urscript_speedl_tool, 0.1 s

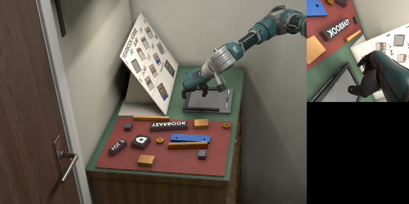R 65 1023 1681, -1 89 45, -100 1 -4, 39, tips 15 10 125, 15 84 127, 6 44 73, -10 40 65, -21 39 59. Base. Camera 1096, -5 52 85, 100 9 0

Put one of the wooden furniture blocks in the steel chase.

speedl(in_tool([0.091, 0.007, -0.048, -0.57, -0.02, -1.16]), a=5)
rq_move(121)
set_thumb([0.000, 0.000, 0.000])
set_index([0.000, 0.000, 0.000])
set_middle([0.000, -0.001, 0.012])
set_ring([0.001, 0.001, 0.011])
set_little([0.000, 0.000, 0.000])
set_base([0.000, 0.000, 0.00])
